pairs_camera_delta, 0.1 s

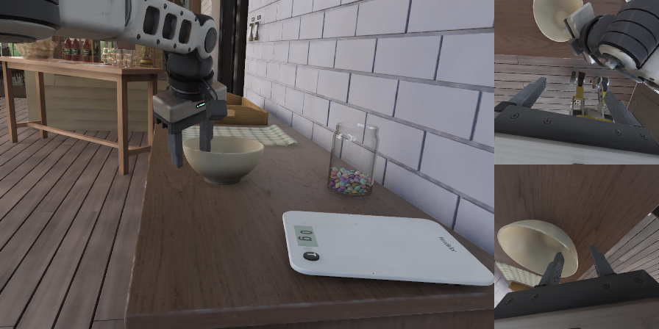R -96 -20 707, -8 78 63, -71 40 -58, 50. L -174 -200 620, -6 96 26, 1 26 -96, 110. Camera 232, 6 -96 -26

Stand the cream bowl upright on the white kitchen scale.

R: position x=+0 y=+4 z=+4 rotation rx=+0.5 ry=+0.0 rz=-0.1 grip=-40 | L: position x=+0 y=+0 z=+0
